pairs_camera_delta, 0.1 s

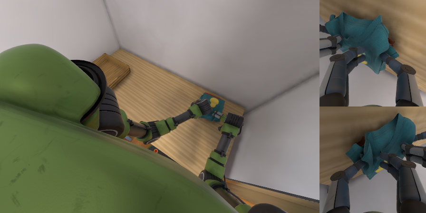R 433 70 814, -9 -21 97, -80 -56 -19, 31, tips 0 -24 145, 12 24 146, -12 23 147. L 332 16 845, 59 13 80, -77 -22 60, 31, tips 0 25 145, 12 -23 147, -12 -23 146. Base. Camera 838, 0 -45 -89

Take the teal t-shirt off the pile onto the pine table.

R: position x=-1 y=-1 z=+1 grip=+1 thumb thumb_x=+0 thumb_y=+0 thumb_z=+0 index index_x=+0 index_y=-1 index_z=+0 middle middle_x=+0 middle_y=+0 middle_z=+0 | L: position x=+5 y=+3 z=-2 grip=+1 thumb thumb_x=+0 thumb_y=+0 thumb_z=+0 index index_x=+0 index_y=-1 index_z=+0 middle middle_x=+0 middle_y=+1 middle_z=+0 | base forward=+0 left=+0 turn_left=+0.0
